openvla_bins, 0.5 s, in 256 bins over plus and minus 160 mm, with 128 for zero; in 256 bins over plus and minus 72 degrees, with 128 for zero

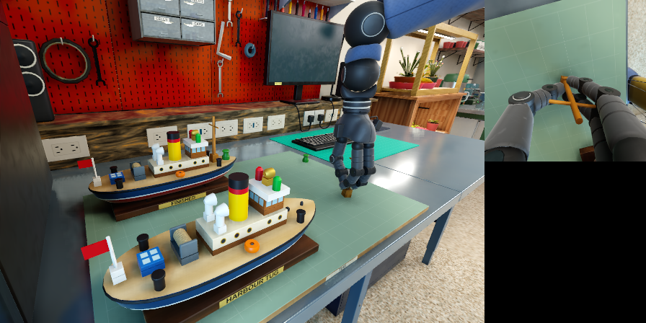R 276 51 622, 3 95 32, 28 30 -91, 0, tips 0 -11 176, 15 11 178, -15 5 176. Camera 1174, 3 -93 -36

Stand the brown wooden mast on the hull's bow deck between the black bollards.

109 112 100 127 145 134 1 128 129 128 128 128 128 128 128 128
